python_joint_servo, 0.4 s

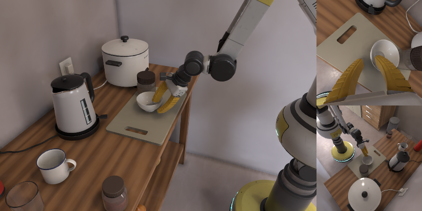R joints -8 46 159 -3 58 139, 653 76 65, 53 3 -85, 66 -65 39, 36. Torso joints 130. Camera 371 845 644, 28 -77 -57, -94 -34 1
arm.servo_j([-0.142, 0.797, 2.778, -0.056, 1.016, 2.427])
arm.gripper.move(0.036)
torso.move(0.130)

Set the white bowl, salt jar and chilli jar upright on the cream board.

arm.servo_j([-0.250, 0.656, 2.703, -0.055, 1.032, 2.533])
arm.gripper.move(0.052)
